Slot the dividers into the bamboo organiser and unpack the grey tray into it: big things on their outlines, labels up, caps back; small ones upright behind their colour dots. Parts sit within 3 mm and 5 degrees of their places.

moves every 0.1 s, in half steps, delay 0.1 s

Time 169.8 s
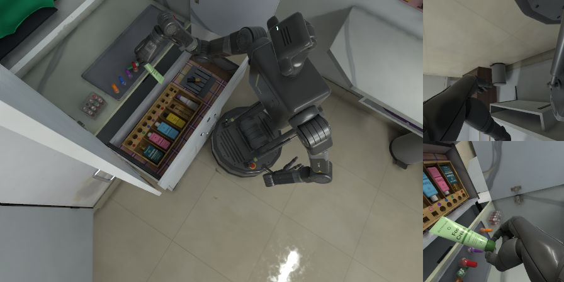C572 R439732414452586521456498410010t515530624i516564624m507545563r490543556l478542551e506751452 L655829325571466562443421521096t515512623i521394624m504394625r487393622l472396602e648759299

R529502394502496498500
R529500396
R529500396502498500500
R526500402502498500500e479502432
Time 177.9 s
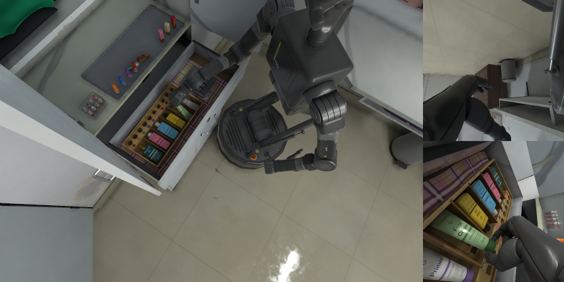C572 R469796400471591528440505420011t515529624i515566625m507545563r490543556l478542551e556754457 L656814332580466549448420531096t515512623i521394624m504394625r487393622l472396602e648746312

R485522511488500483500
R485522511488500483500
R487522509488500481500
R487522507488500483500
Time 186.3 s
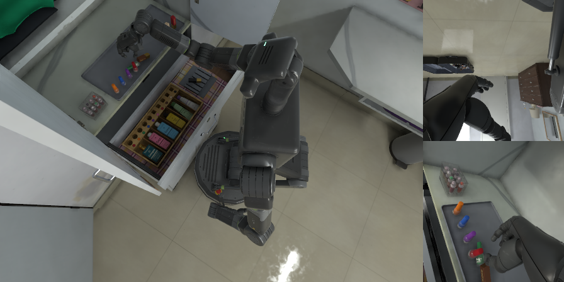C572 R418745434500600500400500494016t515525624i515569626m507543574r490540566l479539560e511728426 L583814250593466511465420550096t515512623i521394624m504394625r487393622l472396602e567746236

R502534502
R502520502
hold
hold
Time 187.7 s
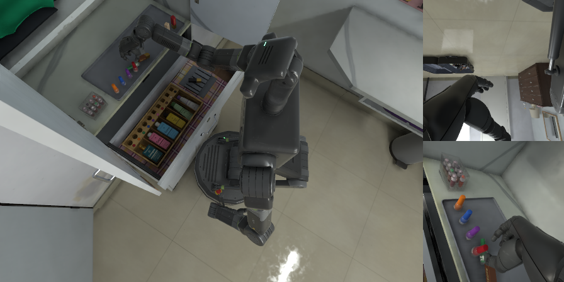C572 R419749434500600500400500494016t515525624i515569626m507543574r490540566l479539560e513730426 L582814250593466511465420550096t515512623i521394624m504394625r487393622l472396602e567746236

R498536496t500505500i500494500
R500530500t500506500i501494500
R500518500t500506500i501494500
Rt500505500i501494500
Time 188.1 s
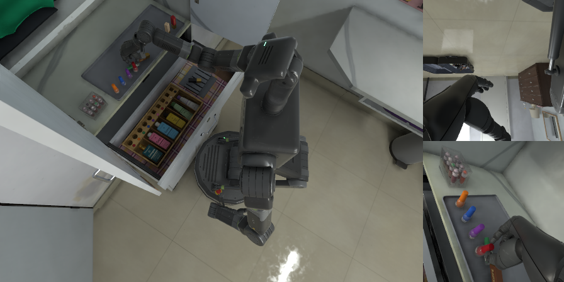C572 R418756434500600500400500495007t515530625i515562626m507543574r490540566l479539560e514732425 L582814250593466511465420550096t515512623i521394624m504394625r487393622l472396602e567746236

Rt500503499i500495499
Rt501510496i502489496m500500498r500500498l500501498
R500498500t502516494i503484493m500500497r500500497l501500497
R500476500t502519494i503483493m500500497r500500497l501501497
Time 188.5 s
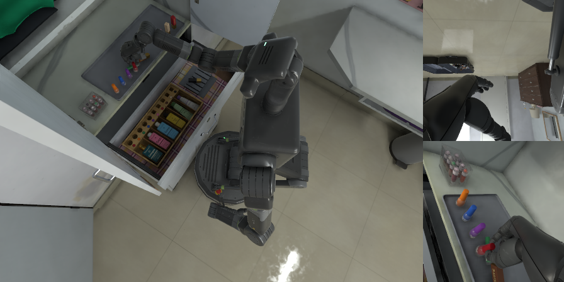C572 R418756434500600500400500495004t515532625i516559626m507543574r490540565l478539559e515732425 L583814250593466511465420550096t515512623i521394624m504394625r487393622l472396602e567746236

R498448496m500500497r500500497l501501497
R498420482m500500497r500500497
R496410463m500500497r500500497l500500498
R492420439t502518494m500500497r500500497l500500498
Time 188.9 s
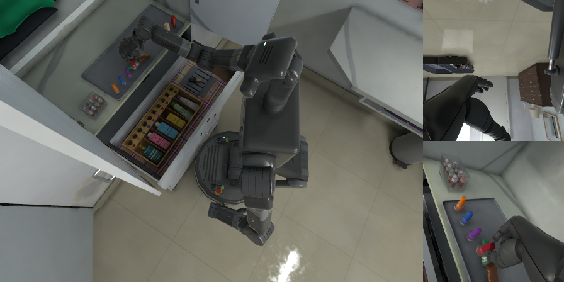C572 R418745431500600500400500495003t515533624i516558625m507544569r490540561l479540555e511728425 L582814250593466511465420550096t515512623i521394624m504394625r487393622l472396602e567746236

R490444417
R488478402m500500497r500501497l500501498
R486502396
R490530402m500500497l500501498
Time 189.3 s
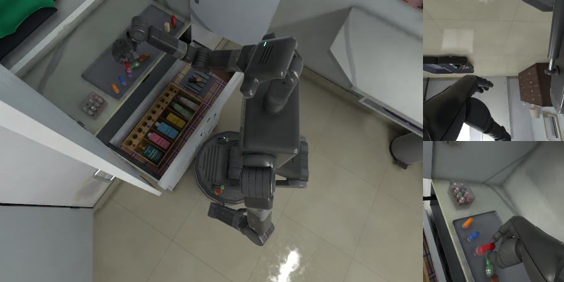C572 R416735413500600500400500495003t515533624i516558625m507544566r490541558l478541553e505729417 L582814250593466511465420550096t515512623i521394624m504394625r487393622l472396602e567746236

R489548408
R489558410m500501498r500501499e506524460
R491558411e507518475
R491558411e503510486
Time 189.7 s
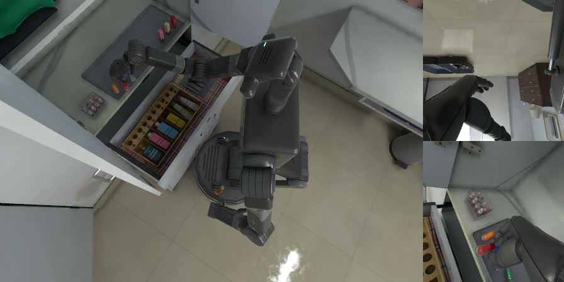C572 R414746393500600500400500495003t515533624i516558625m507544563r490542556l478541551e506733409 L582814250593466511465420549096t515512623i521394624m504394625r487393622l472396602e567746236

R489558412e499504488
R489560412e493496491
R491560411e490496483
R491560415e492502463
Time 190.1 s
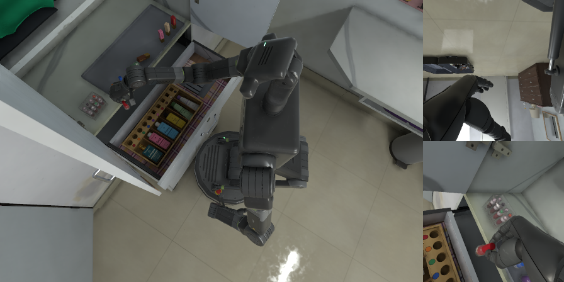C572 R413757376500600501400500495003t515533624i516558625m507545563r490542556l478541551e505733407 L582814250593466511465420549096t515512623i521394624m504394625r487393622l472396602e567746236

R491560415
R490566417
R492572423
R493576431
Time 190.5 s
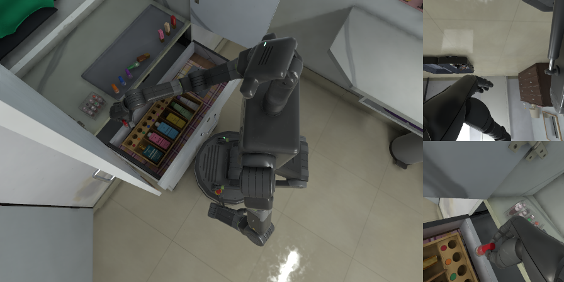C572 R411771357501600500400501495003t515533624i516558625m507545563r490542556l478541551e503734396 L582814250593466511465420549096t515512623i521394624m504394625r487393622l472396602e567746236

R494576439498498502500e493496453
R496560459e488490477
R496542478500500502500e487488491
R499522490e490490497
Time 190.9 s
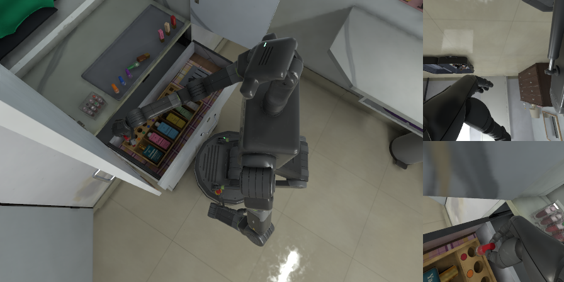C572 R410786344500600500400500494003t515533624i516558625m507545563r490542556l478541551e502733387 L582814250593466511465420549096t515512623i521394624m504394625r487393622l472396602e567746236

R498508496e494494503
Re496496504
hold
hold
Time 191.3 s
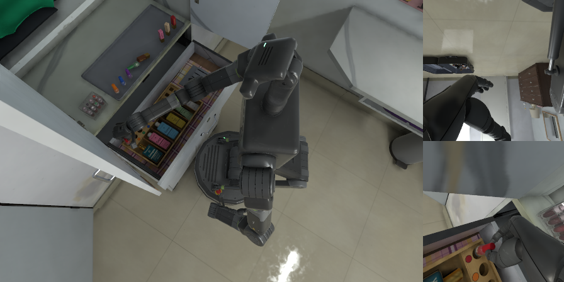C572 R410789343500600500400500495003t515533624i516558625m507545563r490542556l478541551e500732387 L582814250593466511465420549096t515512623i521394624m504394625r487393622l472396602e567746236

R502498502
hold
hold
hold
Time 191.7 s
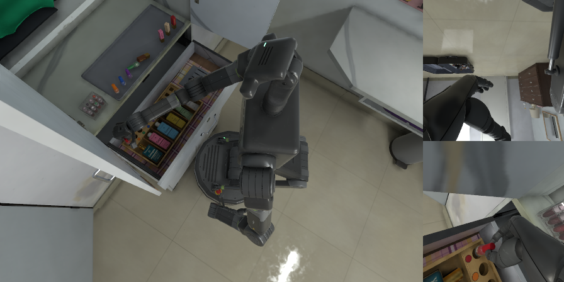C572 R410789343500600500400500495003t515533624i516558625m507545563r490542556l478541551e500732387 L582814250593466511465420549096t515512623i521394624m504394625r487393622l472396602e567746236

hold
R502506502
R504512502e500498504
R504518502e498496504
R502520502e496496502
R500526502e496496498
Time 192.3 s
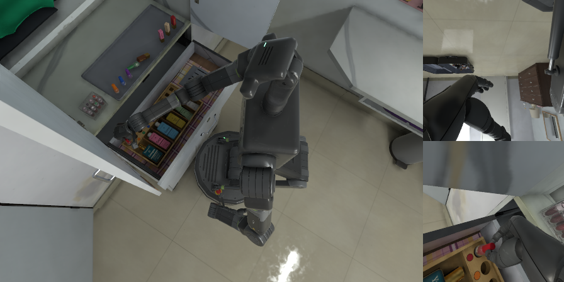C572 R410792343500600500400500494003t515533624i516558625m507545563r490542556l478541551e500731387 L582814250593466511465420549096t515512623i521394624m504394625r487393622l472396602e567746236

R500524502e494496495
R500514502
hold
hold
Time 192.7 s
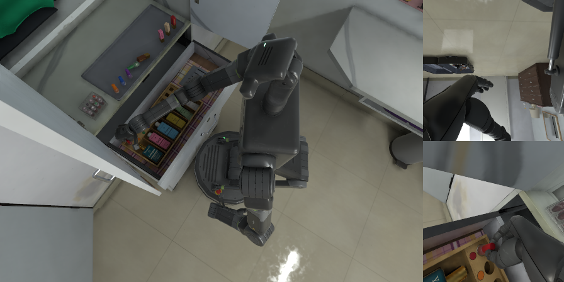C572 R410797343500600500400500495003t515533624i516558625m507545563r490542556l478541551e500731387 L582814250593466511465420549096t515512623i521394624m504394625r487393622l472396602e567746236

hold
Rt501509497i501492497
Rt500501500i500499500
Rt500499500i500501500
Rt500498500i500501500
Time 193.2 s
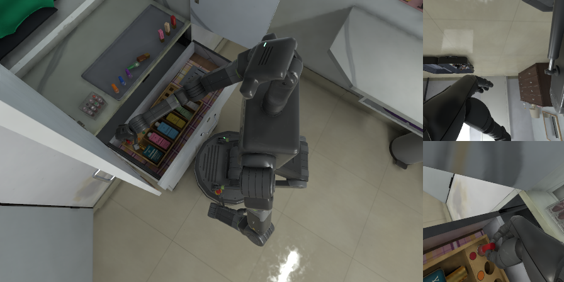C572 R410797343500600500400500495005t515532625i516560626m507545563r490542556l478541551e500731387 L582814250593466511465420549096t515512623i521394624m504394625r487393622l472396602e567746236

Rt500498500i500502500
Rt500498500i500502500
Rt500495500i499506500m500500502r500500503l500500502
Rt500497500m500499507r500499504l500499503
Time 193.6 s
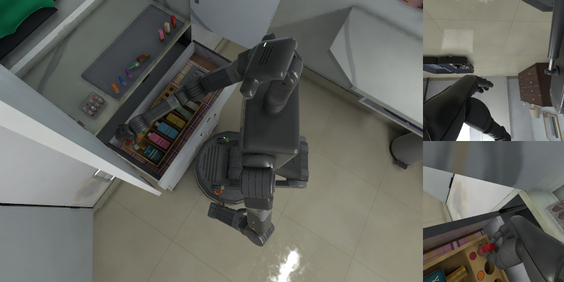C572 R410797343500600500400500495008t515530625i516561626m507545563r490542556l478541551e500731387 L582814250593466511465420549096t515512623i521394624m504394625r487393622l472396602e567746236

Rm499500505r500497505l501498506
Rm499500503r500499505
Rm500500502r500500504l500500503
Rm500500502r500501503l500500502
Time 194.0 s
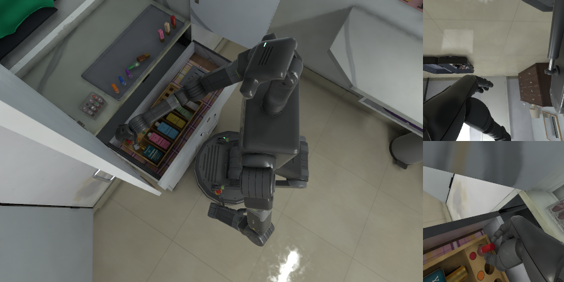C572 R410797343500600500400500495014t515527625i515567626m506544569r490540563l479539557e500731387 L582814250593466511465420549096t515512623i521394624m504394625r487393622l472396602e567746236

R500486500m500500502r500500502l500500502
R500464502m500500502r500500502
R497440514t500497500i500502500m500500502
R492424535m500500502
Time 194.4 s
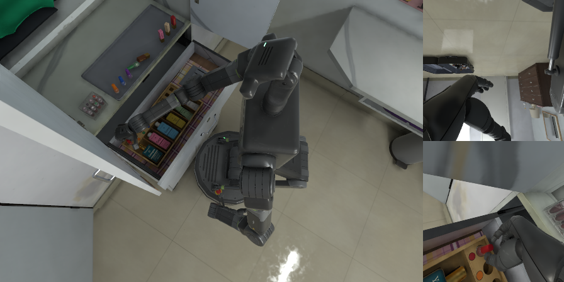C572 R410792343500600500400500495014t515527625i515567626m506544571r490540566l479540559e499730390 L582814250593466511465420549096t515512623i521394624m504394625r487393622l472396602e567746236

R491416549t500498500m500500502
R488412557m500500502
R488412557
R490414557e487468549
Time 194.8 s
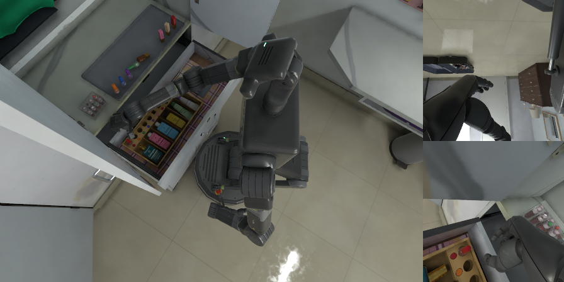C572 R408774354499600500400499495017t515524625i515569626m507544574r490540566l479540559e498727401 L582814250593466511465420549096t515512623i521394624m504394625r487393622l472396602e567746236

R490416557e487464549
R488418561
R487422567
R484426575
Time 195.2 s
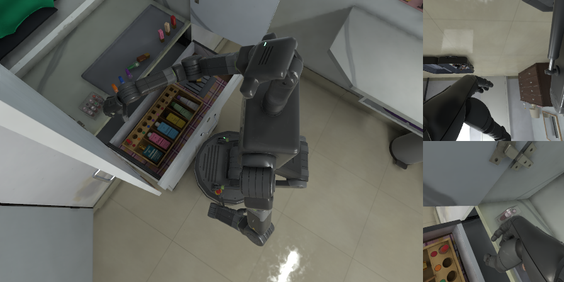C572 R406758364499600500400499495017t515524625i515569626m507544574r490540566l479540559e496721408 L582814250593466511465420549096t515512623i521394624m504394625r487393622l472396602e567746236

R484444583
R483462593
R482476597
R480482597
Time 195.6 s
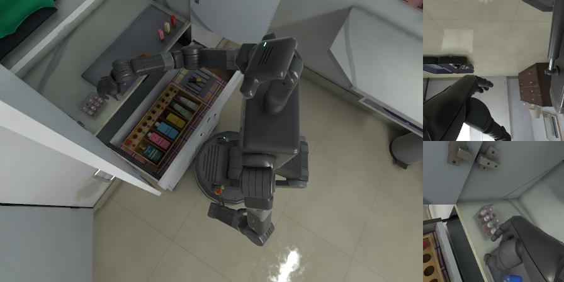C572 R402746381500600500400500494017t515524625i515569626m507544574r490540566l479540559e495715417 L582814250593466511465420549096t515512623i521394624m504394625r487393622l472396602e567746236

R483486587500502500500
R488490563
R494494538
R496496516500500500500
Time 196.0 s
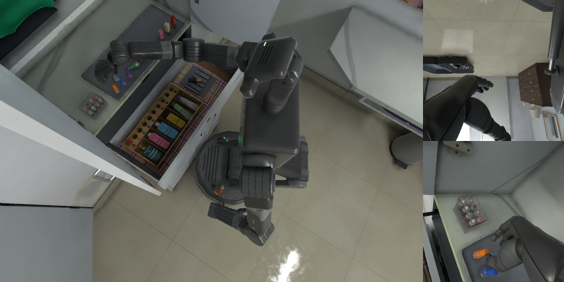C572 R398743399500600500400500495017t515524625i515569626m507544574r490540566l479540559e496711422 L582814250593466511465420550096t515512623i521394624m504394625r487393622l472396602e567746236

R500498504
hold
hold
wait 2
R502500500
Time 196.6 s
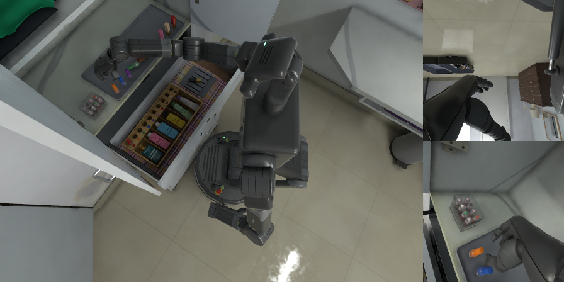C572 R398743401500600500400500495017t515524625i515569626m507544574r490540566l479540559e496711423 L582814250593466511465420550096t515512623i521394624m504394625r487393622l472396602e567746236

hold
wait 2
R500516500
R500534500t500504500i500495500
R500546498t500506500i500493500
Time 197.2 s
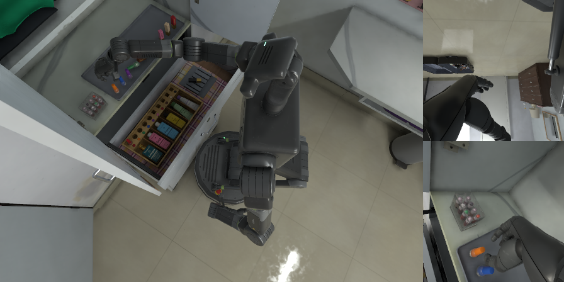C572 R398746401500600500400500495017t515524625i515569626m507544574r490540566l479540559e496711423 L582814250593466511465420550096t515512623i521394624m504394625r487393622l472396602e567746236

R500546500t500506500i500493500
R502544500t500505500i501493500
R502534500t500505500i501493500
R500518500t500505500i501493500
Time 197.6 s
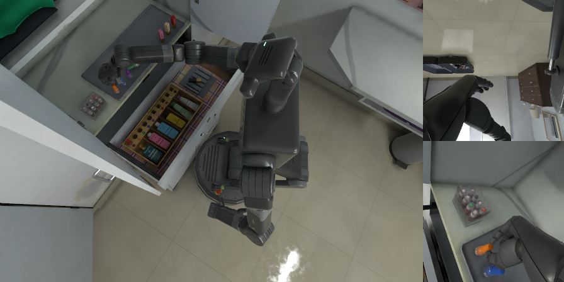C572 R398755401500600500400500495006t515531625i515560626m507544574r490540566l479540559e498715421 L582814250593466511465420550096t515512623i521394624m504394625r487393622l472396602e567746236

Rt501503499i501495498
Rt501508497i501490496m500500499r500500498l500500499
R502502500t502515495i503485494m500500497r500500497l500500497
R502496500t502519493i503483493l501500497
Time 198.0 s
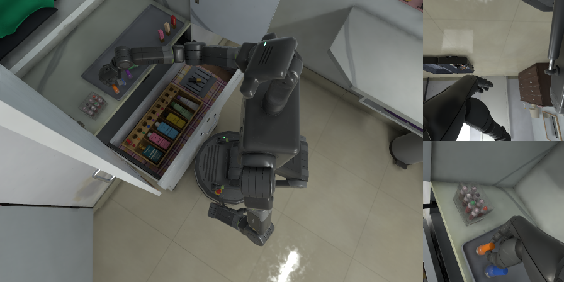C572 R398757401500600500400500495004t515532624i516558626m507544573r490540565l478540559e498716421 L582814250593466511465420550096t515512623i521394624m504394625r487393622l472396602e567746236

R503480494t502518494m500500497r500500497
R506464482i503482493m500500497r500500497l501501498
R515468451m500500497l500500498e500498502
R528486422m500500497r500500497l500500498
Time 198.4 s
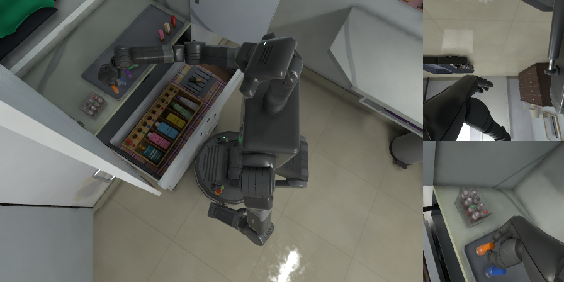C572 R399752398500600500400500495003t515533624i517557626m507544569r491540561l479540555e498715421 L582814250593466511465420550096t515512623i521394624m504394625r487393622l472396602e567746236

R534498407m500500497l500500498
R532504403m500500497r499501497l500501498
R529528412
R526552424m500500497l500501498
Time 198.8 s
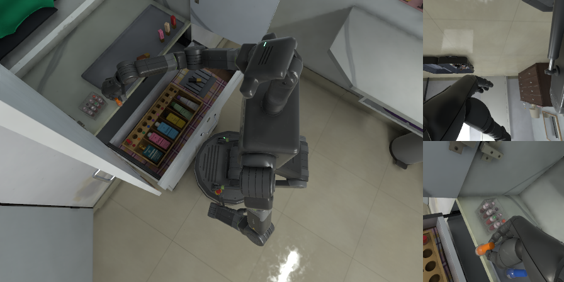C572 R406753378500600500400500495003t515533624i518557626m507544566r490541558l479541553e498719418 L582814250593466511465420549096t515512623i521394624m504394625r487393622l472396602e567746236

R525570434t503517494m500501498r500501498
R520576438
R520582442500498500500
R520582446
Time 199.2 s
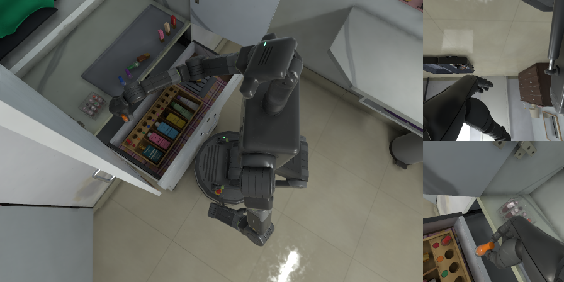C572 R411768364500600500400500495003t515533624i518558626m507545563r490542556l478541551e500726410 L582814250593466511465420549096t515512623i521394624m504394625r487393622l472396602e567746236

R519582452
R517580455e510522465
R511562469
R506542482
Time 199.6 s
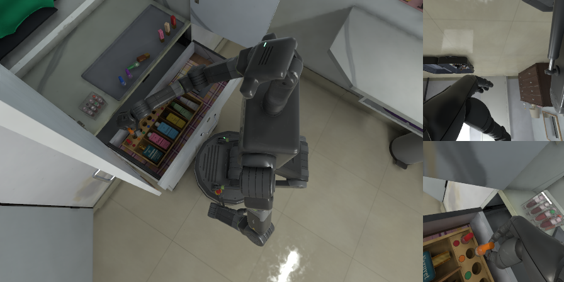C572 R415786353500600500400500494003t515533624i518558626m507545563r490542556l478541551e504733401 L582814250593466511465420549096t515512623i521394624m504394625r487393622l472396602e567746236

R503522492498500500500
R502508500
hold
Rt504517494m500500499r500501500
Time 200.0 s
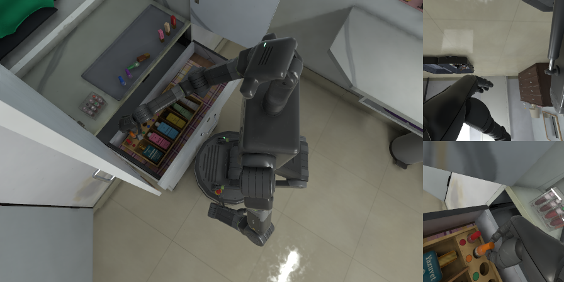C572 R416789352500600500400500494003t515533624i518558626m507545563r490542556l478541551e504734400 L582814250593466511465420549096t515512623i521394624m504394625r487393622l472396602e567746236

hold
hold
hold
hold
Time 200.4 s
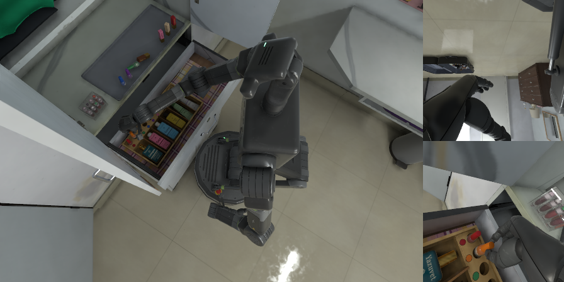C572 R416789352500600500400500494003t517534624i518558626m507545562r490543556l478541551e504734400 L582814250593466511465420549096t515512623i521394624m504394625r487393622l472396602e567746236

hold
R498498502
hold
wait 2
R502500504498506502500
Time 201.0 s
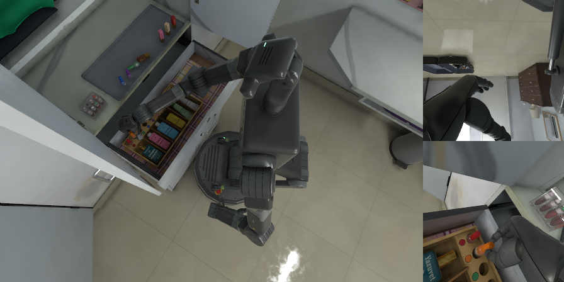C572 R415789352500600500400500494003t517534624i518558626m507545562r490543556l478541551e504734400 L582814250593466511465420549096t515512623i521394624m504394625r487393622l472396602e567746236

R503500508496510504500
R503506510496510504500
R501512508498508502500
R502518504
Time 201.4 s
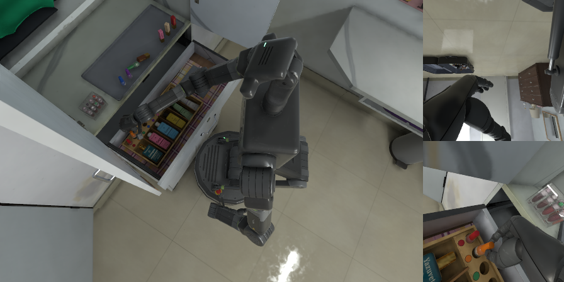C572 R416790354498600497400498500003t517534624i518558626m507545562r490543556l478541551e506736400 L582814250593466511465420549096t515512623i521394624m504394625r487393622l472396602e567746236

R502522500
R500528500
R500528500
R500518502
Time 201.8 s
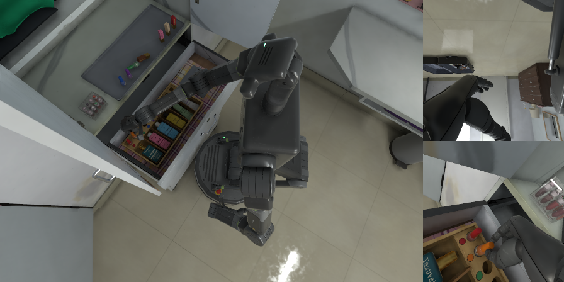C572 R416796354498600497400498502003t517534624i518558626m507545562r490543556l478541551e506737398 L582814250593466511465420549096t515512623i521394624m504394625r487393622l472396602e567746236

hold
hold
hold
Rt501509498i500491497
Rt501500500i500499500
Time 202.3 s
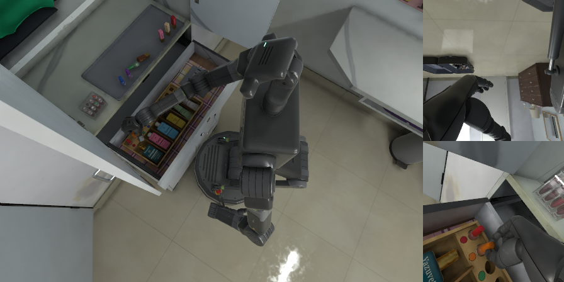C572 R416797354498600497400498502003t517533624i518558626m507545562r490543556l478541551e506737398 L582814250593466511465420549096t515512623i521394624m504394625r487393622l472396602e567746236

Rt500499500i500501500
Rt500499500i501501500
Rt500499500i500502500
Rt500498500i500502500
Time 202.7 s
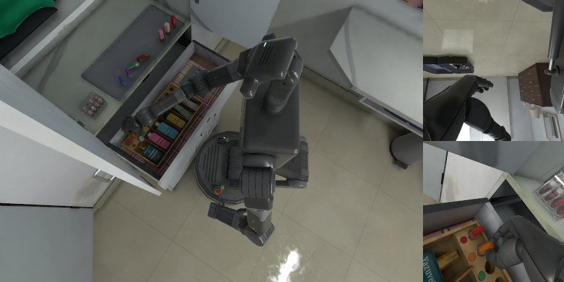C572 R416797354498600497400498502006t517531624i517560626m507545562r490543556l478541551e506737398 L582814250593466511465420549096t515512623i521394624m504394625r487393622l472396602e567746236

Rt499494499i499507499m500499504r500500503l500500502
Rt499495500i498506499m500499506r500499504l500499503
Rt499498500m500500507r500497504l500498506
Rm500500506r500498505
